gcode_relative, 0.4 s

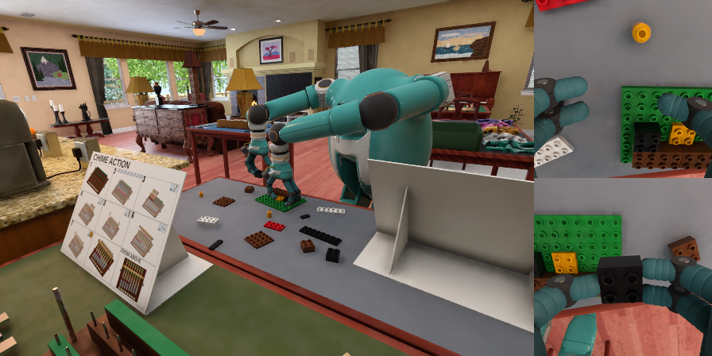R 450 -151 96, 1 -1 -100, 28 -96 1, 26, tips 0 -23 129, 12 20 130, -12 20 130. L 462 15 49, -1 -1 -100, 19 -98 0, 54, tips 0 36 134, 12 -35 135, -12 -35 136. Base. Camera 938 722 436, -48 -81 -33, -85 52 -4

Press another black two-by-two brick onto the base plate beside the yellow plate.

T1 G91 G1 X-24.8 Y21.9 Z-43.8 A-0.2 B-0.1 C-2.0 S11.4
T2 G91 G1 X75.8 Y51.5 Z-0.5 A-0.3 B-0.1 C-1.7 S54.7
